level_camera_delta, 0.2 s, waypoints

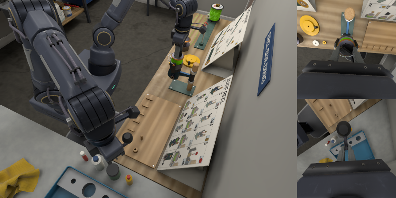R -102 516 202, 0 100 1, 63 0 -78, 9. L 158 578 740, 1 100 0, -42 0 -91, 40. Base. Camera 802, 1 79 61, 100 -2 0

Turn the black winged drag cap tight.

R500500500500500500491 L499501501500559500494 B500500500
